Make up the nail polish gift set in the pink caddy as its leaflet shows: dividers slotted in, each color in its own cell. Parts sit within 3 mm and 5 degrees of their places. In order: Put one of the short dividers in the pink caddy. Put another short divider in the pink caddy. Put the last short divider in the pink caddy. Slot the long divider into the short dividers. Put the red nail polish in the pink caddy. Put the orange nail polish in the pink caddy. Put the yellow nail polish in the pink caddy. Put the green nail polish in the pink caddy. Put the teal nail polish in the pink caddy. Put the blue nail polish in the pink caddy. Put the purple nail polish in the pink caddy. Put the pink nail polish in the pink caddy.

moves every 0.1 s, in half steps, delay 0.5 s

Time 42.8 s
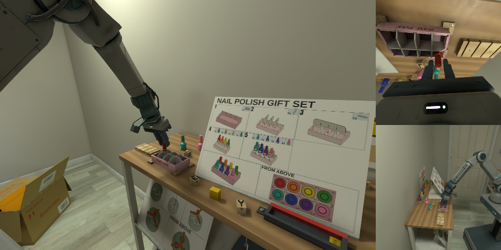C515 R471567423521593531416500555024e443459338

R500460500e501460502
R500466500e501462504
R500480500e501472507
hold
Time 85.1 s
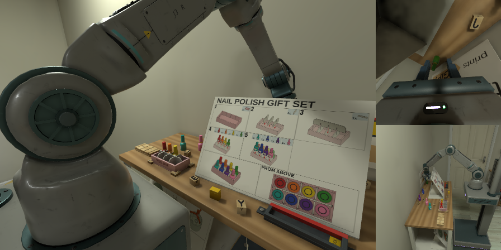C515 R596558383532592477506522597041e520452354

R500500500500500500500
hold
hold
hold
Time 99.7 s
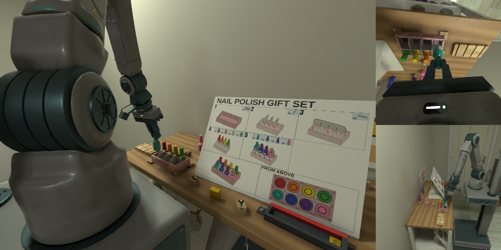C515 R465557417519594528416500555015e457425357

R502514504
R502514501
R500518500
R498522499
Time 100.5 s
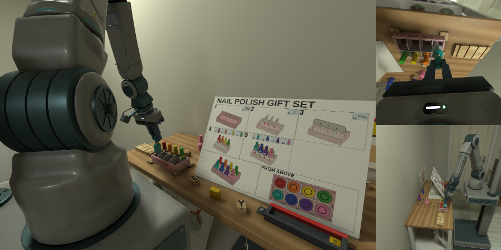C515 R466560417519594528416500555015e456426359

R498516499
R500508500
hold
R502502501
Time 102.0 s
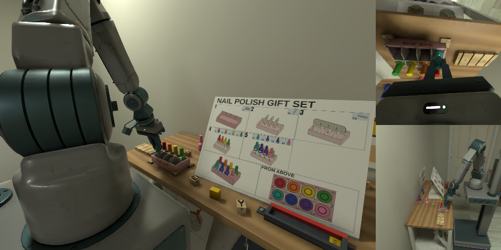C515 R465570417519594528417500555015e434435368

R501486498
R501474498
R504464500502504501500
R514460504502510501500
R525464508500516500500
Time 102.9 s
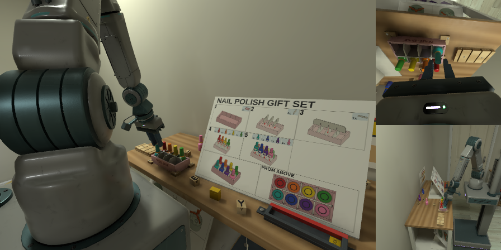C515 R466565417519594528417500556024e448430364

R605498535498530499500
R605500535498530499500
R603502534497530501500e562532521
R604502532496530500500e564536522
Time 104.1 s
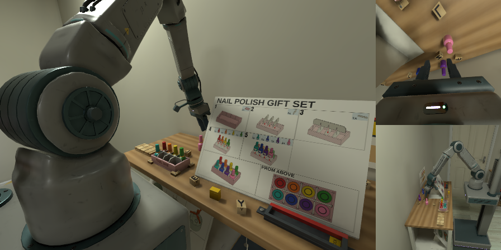C515 R521560434530595506465505593042e487441371

R545510471502502501500
R529510482
R512506491502500501500
R505502496
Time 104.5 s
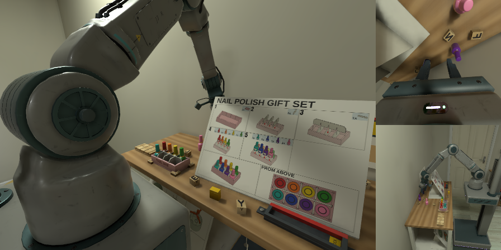C515 R543561430527596498479508598042e499447370

hold
hold
R510506495501498498500
R523514488503496499500
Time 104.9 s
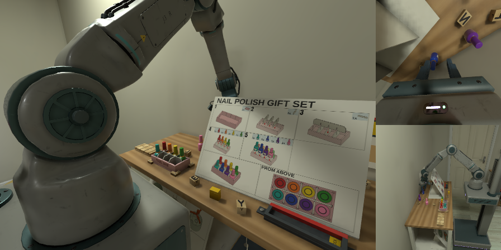C515 R553563424526597498482507598042e505449367

R532520486504496500500
R532522489504494500500
R527520493504492500500
R524518496504492500500
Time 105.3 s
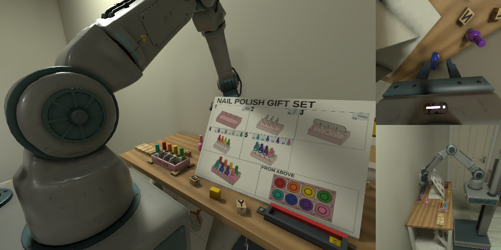C515 R554563423525597499482506598042e506449367

R520516498504492500500
R518512501504492500500
R511506502
hold
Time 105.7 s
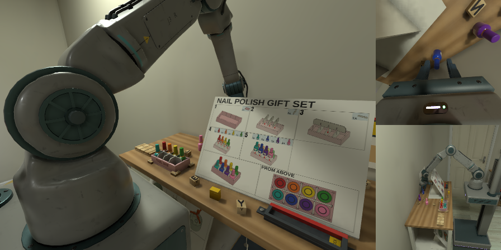C515 R560567421525597502479504598042e510451365

hold
R498500499500500500460
R500500500500500500460
R500500500500500500469
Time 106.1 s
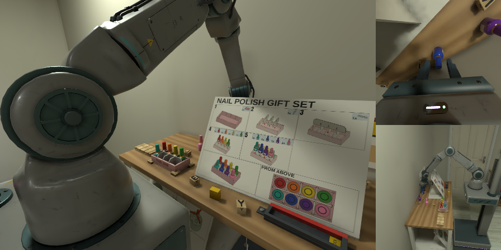C515 R564570421525597507472501596042e514453363

hold
hold
hold
R493488503499500497500e498494496
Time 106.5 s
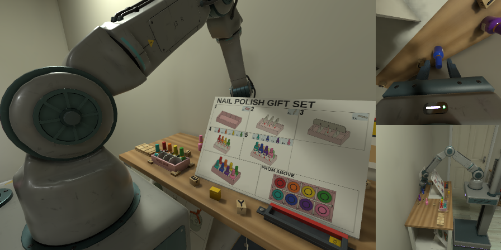C515 R565571421525597507472500596030e514454363

R485476510498500496500e486486501
R465470523496502495500
R446470535495502497500
R429472544495500497500
R420474543494500494500
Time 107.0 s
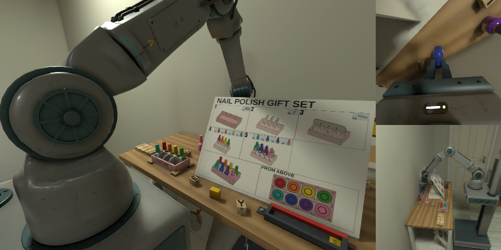C515 R565571421525597507472500596015e514454363

R410476537494498494500
R400476531494494494500
R397476516496490495500
R395478500499488495500
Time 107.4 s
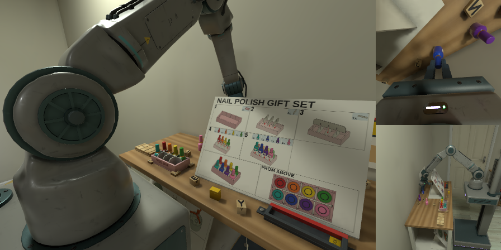C515 R558565425527596504473503596015e508450366

R397478481499484497500e445454479
R401474466503480499500e453448462
R408470454505478503500
R410466448506476506500
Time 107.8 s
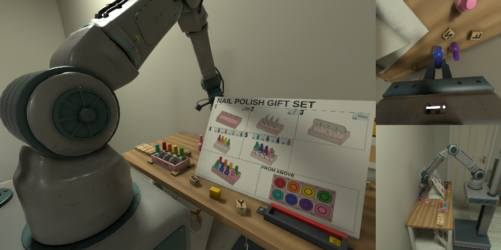C515 R539560434531595501471509595015e495446372

R411466447506474506500
R408468447503472507500
R405474445500472507500
R406484446499472506500
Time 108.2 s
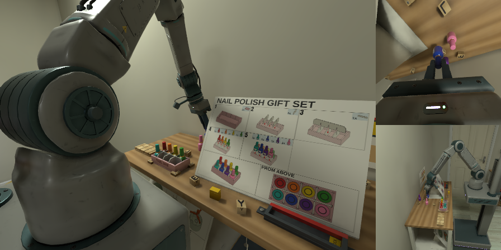C515 R517555431534594505460509591015e482437368

R415500451499472506500
R424516464496472507500
R440532483497474505500
R453544500497474505500
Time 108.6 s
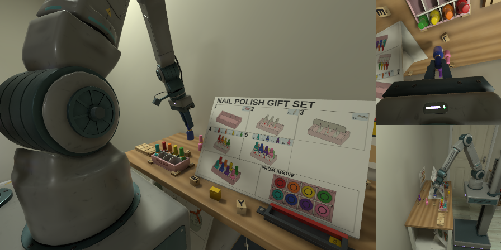C515 R497548420528595515443504582015e473425354

R472542504498478503500
R488534504501486503500
R496518502502492501500
hold
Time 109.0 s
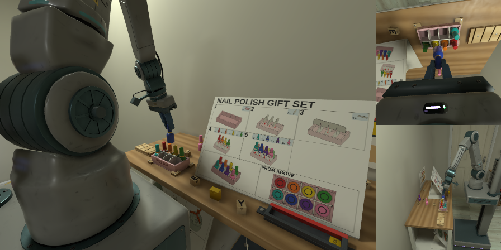C515 R478547410520596519427502568015e467420346

R500498500500500500500
hold
hold
hold
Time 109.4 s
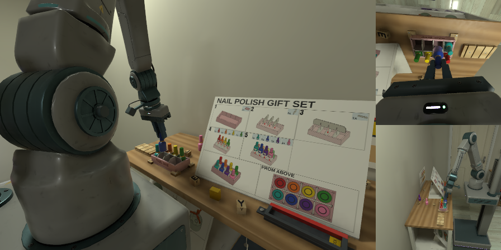C515 R472556410515597521417500556015e467423353

R502506501498500499500
R502510501
R500514500498500499500
R501516498
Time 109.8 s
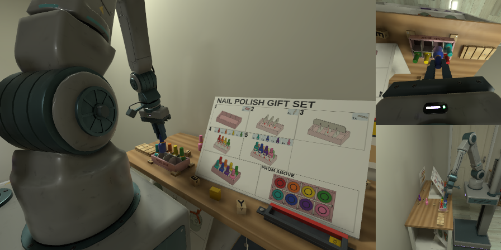C515 R472556410514597521417500555015e466424353

R500518500
R500522500e495512520
R500528500
R501530498
R498530499
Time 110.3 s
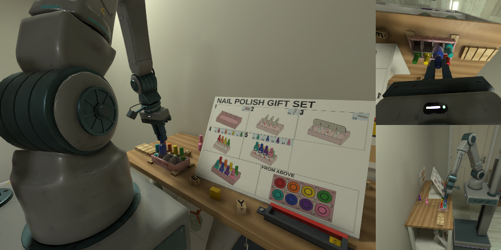C515 R472559410515597520417501555015e466425356

R500528500
R500520500
R500512500
hold
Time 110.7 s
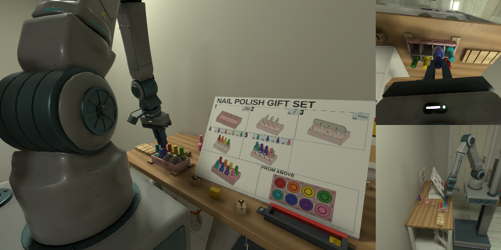C515 R472563410515597520417501555015e465427360

hold
hold
R500502500500500500510
R500502500500500500509
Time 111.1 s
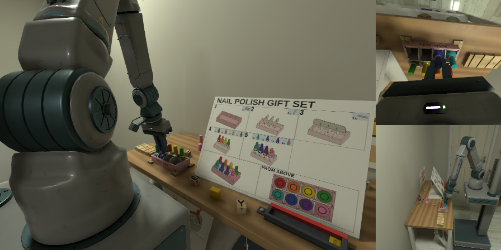C515 R472569410515597520417501555015e459431366

hold
hold
hold
hold
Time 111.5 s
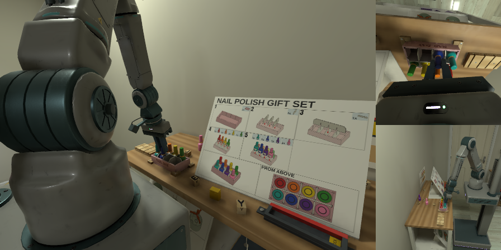C515 R472570410515597520417501555015e458431366

R500482500
R502464501
R511452502503502499500
R520454510505504499500
R540466526507504497500
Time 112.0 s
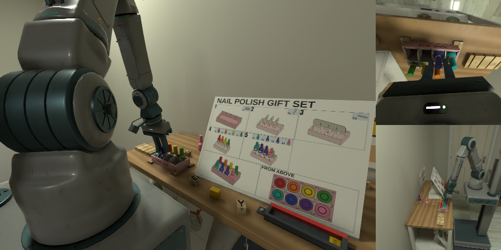C515 R472570410515597520417501555024e457431367

R564480541507506497518
R584492550505508496500
R593498558504508498500
R595500559504508498500e569528521
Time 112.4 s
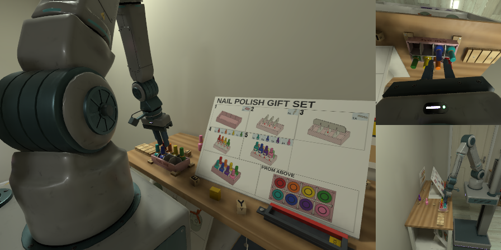C515 R473562411516596522417501556024e463427361

R598502559504510498500e569532521
R598502559501510498500e565536520
R596504558498508499500e565540520
R597506551498506499500e565544516
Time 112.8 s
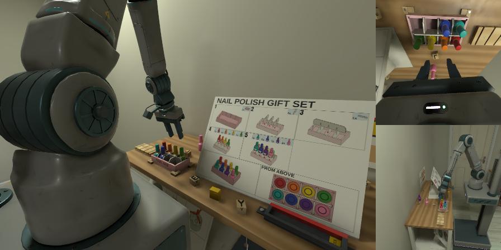C515 R487558420519595525420501560042e470427359

R597508544500506500500e564544513
R587512534e558542509
R574514524e550538506
R555512517500502500500
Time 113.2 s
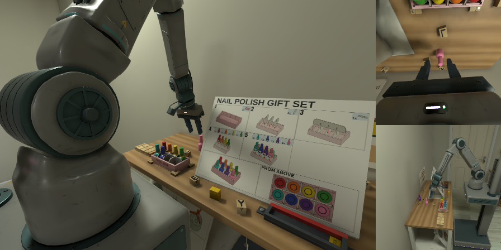C515 R511559434522595524425501566042e489436364

R535508512
R517506506
hold
hold
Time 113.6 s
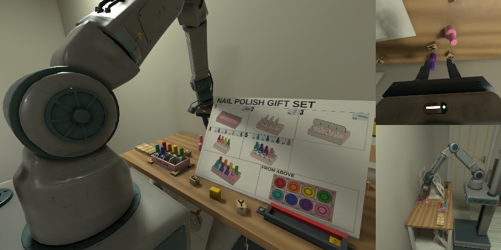C515 R528561441522595522427501568042e499444366

hold
R513508505
R525518513499500502500
R527526514498500503500
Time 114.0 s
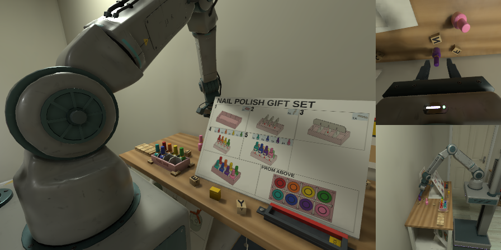C515 R535563443522595522427501569042e505449367

R519526511
R511524509499500502500
R508520507
R505514503
R502504501
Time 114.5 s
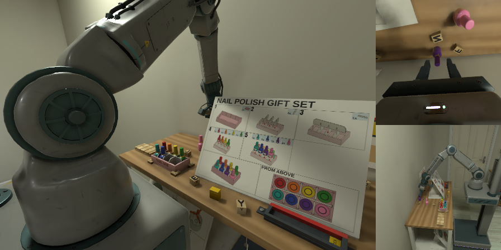C515 R537565444522595522427501568042e507451368

hold
R500498500500500500460
R500500500500500500460
R500500500500502500466
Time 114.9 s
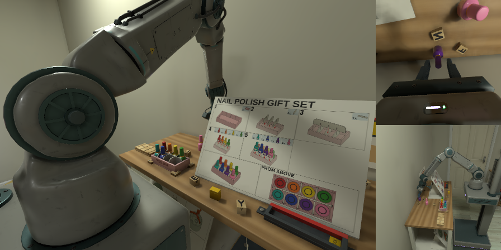C515 R540570446520596521427501568042e510457370

hold
hold
hold
R496484500
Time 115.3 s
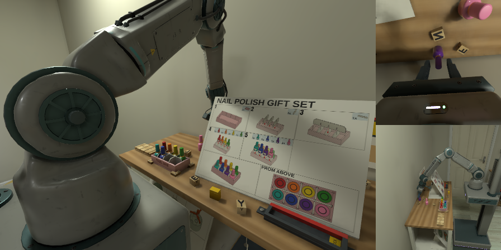C515 R540571447520596521427501568034e511457370

R491466499502502497500
R476446497503504495500
R457436493503504495500
R441430486500504496500
